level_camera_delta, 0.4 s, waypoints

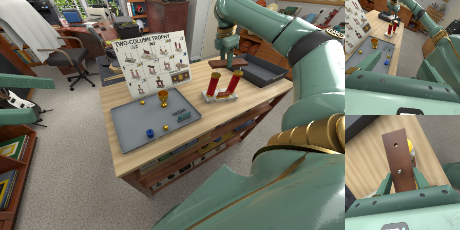R 255 249 553, 32 94 7, 17 1 -98, 55. L -233 128 153, 85 37 39, 47 -15 -87, 110. Camera 456, 0 76 65, 100 0 0

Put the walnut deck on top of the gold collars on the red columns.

R505513480499500500490 L499500500
